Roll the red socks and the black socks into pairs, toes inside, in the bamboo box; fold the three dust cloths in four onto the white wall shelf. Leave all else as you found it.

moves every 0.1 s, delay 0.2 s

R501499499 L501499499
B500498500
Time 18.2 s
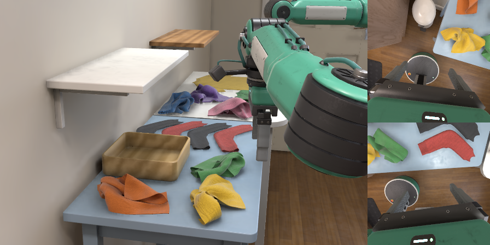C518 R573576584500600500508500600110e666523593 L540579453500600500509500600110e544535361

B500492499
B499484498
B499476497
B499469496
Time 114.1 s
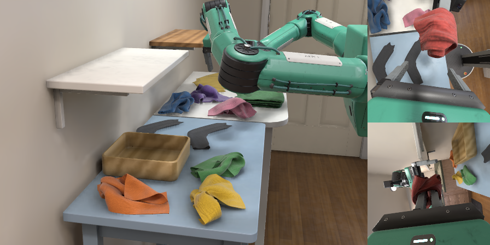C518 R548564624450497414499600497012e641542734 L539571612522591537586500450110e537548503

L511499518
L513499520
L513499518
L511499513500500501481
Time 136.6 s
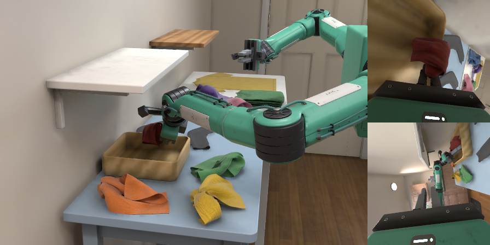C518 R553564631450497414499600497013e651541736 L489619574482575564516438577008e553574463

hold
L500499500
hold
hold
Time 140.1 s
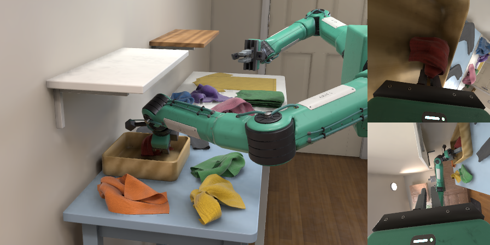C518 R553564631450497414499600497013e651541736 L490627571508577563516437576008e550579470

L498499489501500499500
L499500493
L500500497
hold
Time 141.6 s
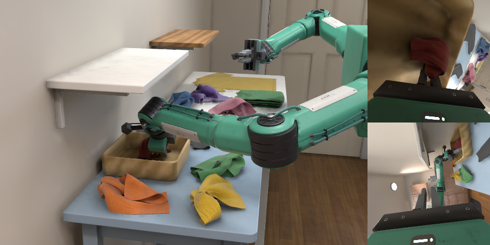C518 R553564631450497414499600497013e651541736 L488626568509577564516436575028e550579469

L504498498499499501500
L507497496498499502500
L510496493498498503500
L511495492498498503503e505492488
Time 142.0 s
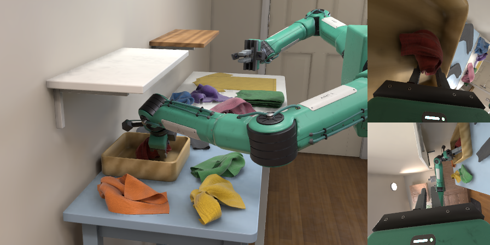C518 R553564631450497414499600497013e651541736 L489625568508577563516437576037e551578467

L510495490497498503500
L508494491497498504500
L504493492496497507500
L501489493495495510503
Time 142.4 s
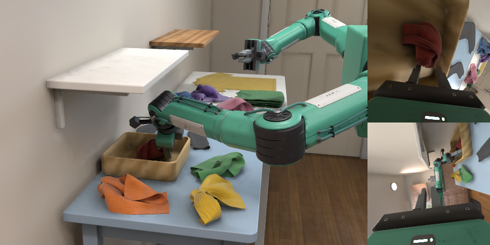C518 R553564631450497414499600497013e651541736 L493623564502580559517441579040e554575461

L499487492495494511500
L498486492495494512500
L498484492494495512500
L498483494494495512503
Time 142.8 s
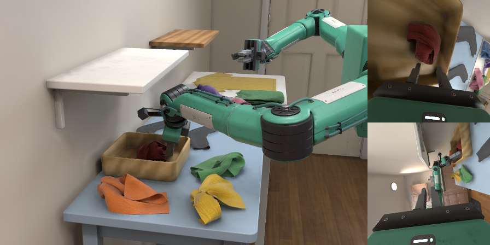C518 R553564631450497414499600497013e651541736 L493619561487583554518449584043e556570457

L499484495494494512500
L500486496494494511500
L504488498493496509500
L510490502491498507500
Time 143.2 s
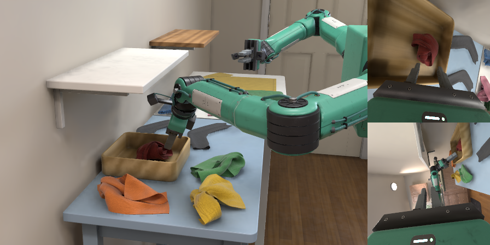C518 R553564631450497414499600497013e651541736 L492613559468584544519460590046e557566454

L517491507490499506500e492487509
L523491511489500505503e490487512
L527491513489500505500
L528493514491499505500
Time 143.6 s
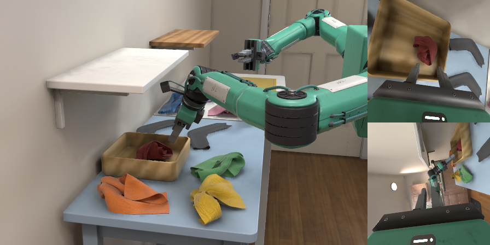C518 R553564631450497414499600497013e651541736 L497609561458585532520474595046e554561458

L518496509494499503500
hold
hold
L501500499
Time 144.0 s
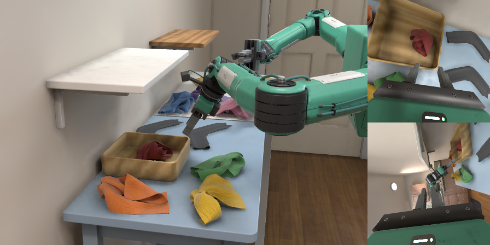C518 R553564631450497414499600497013e651541736 L506606566453586522520486597049e551559463

hold
hold
hold
hold
R498501499501501500500
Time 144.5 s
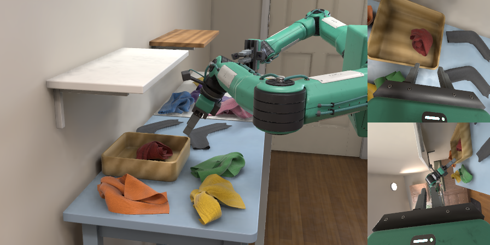C518 R553564631450497414499600497013e651541736 L506607565454586522520486597049e551559463

R492504500503502500500
R486507501506504499500
R481510501509507498500
R476513502511509498500
R471517503513510498500
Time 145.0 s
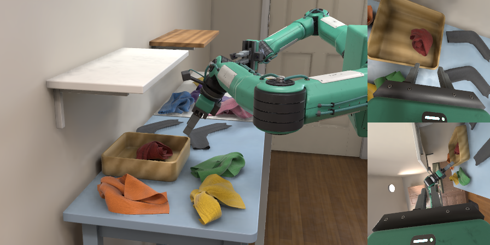C518 R549566632446502416500600503013e647540735 L506607565454586522520486597049e551559463

R468520504515511497500
R467522506517512496500
R467523507518512495500
R468524508519512494500e469502491
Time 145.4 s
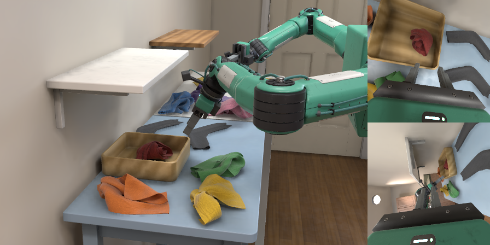C518 R534576634433523429507596526013e638540733 L506607565454586522520486597049e551559463

R470525509521512493500e468503490
R473526509521511492500e467506489
R478526509521510491500e466508487
R483526508522510489500e465511486
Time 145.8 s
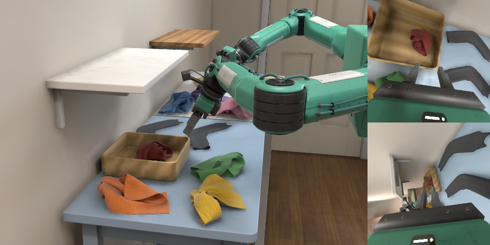C518 R522585637427545448519586547013e625541729 L506607565454586522520486597049e551559463

R489524507521509488500e466513485
R494522506520507486500e467515484
R499520505519505485500e469517484
R504519504518504485500e471516483
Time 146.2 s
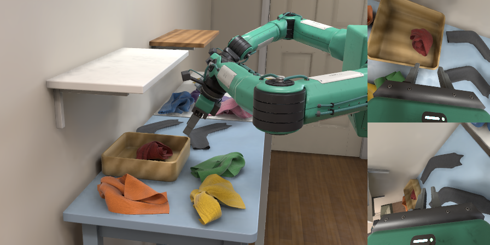C518 R515597641433571479541560569013e612546723 L506607565454586522520486597049e551559463

R509516503517503485500e473515482
R512513501515502484500e476518484
R513510500513501485500e478517484
R515508500511500486500e481516485
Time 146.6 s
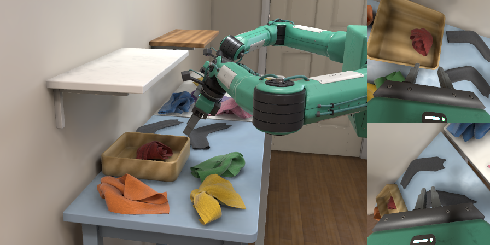C518 R517604642448585498553534577013e601553716 L506607565454586522520486597049e551560463

R515506500510499487500e484516486
R513504500508499488500e486515487
R511503499506499490500e489511490
R509501499504499493500e492508492
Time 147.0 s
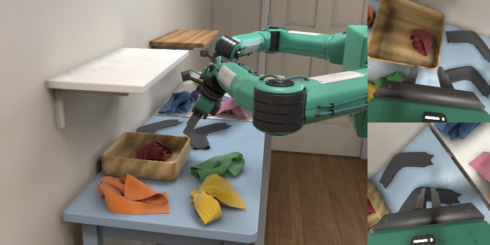C518 R522607642466593512558511581013e594559711 L506607565454586522520486597049e551559463

R507500500503499495500e495505495
Re497502497
hold
R501499500
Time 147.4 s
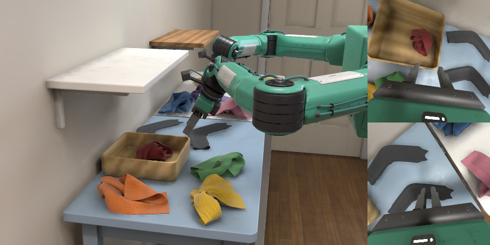C518 R525607642475595517557500582013e592561709 L506606565454586522520486597049e551559463

hold
hold
hold
hold
R501499501
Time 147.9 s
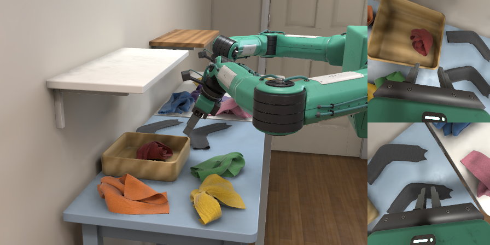C518 R526608642475595517557500582013e592562709 L506607565454586522520486597049e551559463

hold
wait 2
R493505503501500501509 L502502516498497501500
R485511506502499502517 L503504532497494503500
R481515508502499502500 L503506539496493503500e477500547
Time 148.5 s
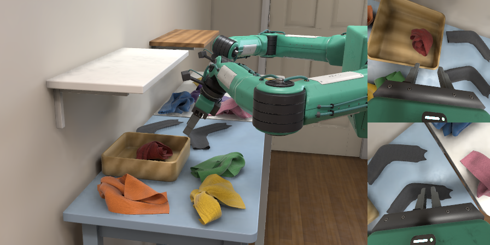C518 R525608642474595517557500582013e592562709 L506607566453586521520486597049e549560465

R481514508501499503509 L503506536495493503500e480499547
R482512506501499503500 L504506533495493503500e482499548
R483512506502499503509 L504506529496493503500
R483510506502499503500 L502506524496493503500
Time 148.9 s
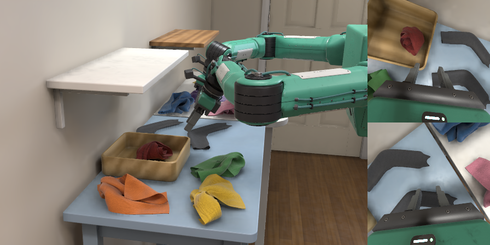C518 R517614645471594519556500583039e591564707 L507610581448585511510493599049e541559485

R483508505502499503500 L501505521496493504500
R485509504501499502500 L499508519497495503500
R485509504 L494508517499497501500
R485508504 L488509516500498501500
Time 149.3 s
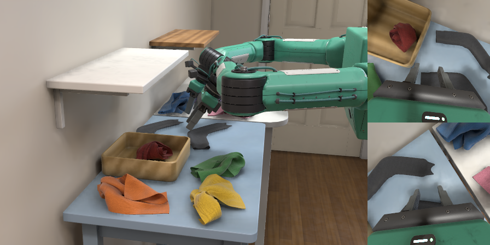C518 R509619648467592521555500584048e589567705 L507613593444583500500500600049e537561500

R485507503 L483509516
R485506503 L477509516500499501500e499505520
R485506504 L471509515500498501500e499502521
R486505504 L467509513501498502500
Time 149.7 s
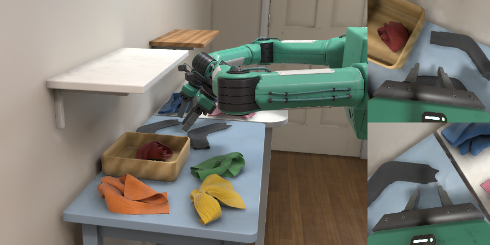C518 R503622649467592521555500584048e587568703 L501617599443582498498500600049e536563509

R487507503 L464511512501498501500
R487503502 L461510509500498501500
R489503502 L462510506
R493502501 L476505503e501502512
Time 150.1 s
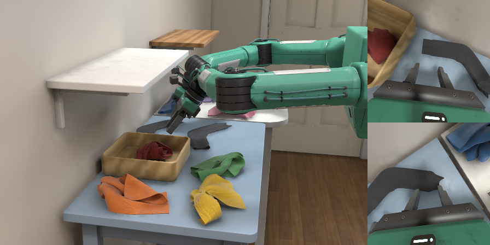C518 R496625651467592521554500584048e585569700 L486622605442582497494500600049e536566517

L491501500501500501500e500500506
hold
hold
hold
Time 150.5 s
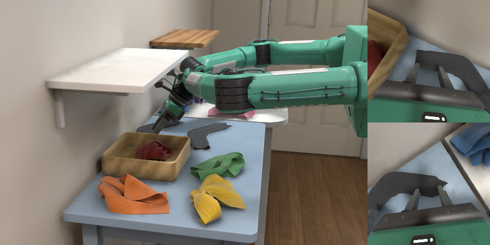C518 R494626651467592521554500584048e584569699 L477624606442581496493500600049e536566520

hold
R497502500 L494504500
R494506501 L487509501
R493508501 L486511502
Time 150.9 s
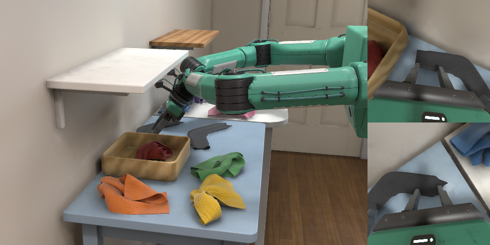C518 R493627651467592521554500584048e584569698 L475625606441581496493500600049e536567520

R495507501 L489508501
R498505500 L494505500
R501504499 L497503500500500501497
R501503499 L499502500500500500496
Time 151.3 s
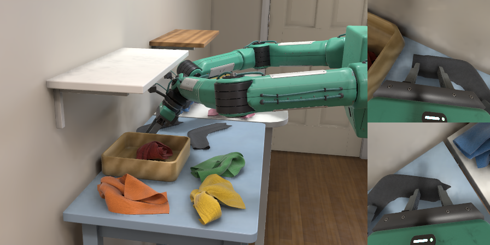C518 R491630652467592521555500584048e583571697 L471629607442581496493500600048e537569523

R501503499 L499502500
L499502499500500500503
hold
hold
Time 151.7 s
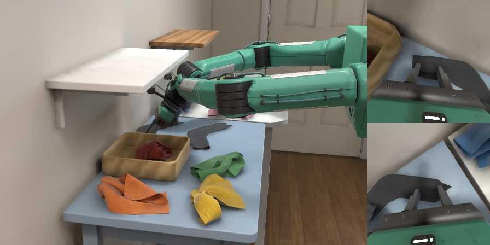C518 R491631652467592522554500584048e583571697 L470629607441581496493500600047e537570524

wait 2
R502503499499500500490 L501502499500500500490
R502503499499500500490 L502502499500500500490
R502502499500500500490 L502502498500500500490
R503503499500500499490 L502502498500500500490
